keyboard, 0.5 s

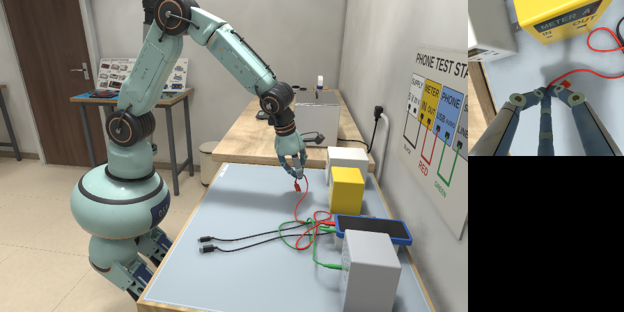R 189 413 862, 31 94 12, -78 32 -54, 0, tips 0 -5 148, 8 5 148, -7 4 148. Base. Camera 489, -1 38 93, 100 2 0

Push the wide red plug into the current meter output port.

> a47 f14 w23 k12 q4 j20
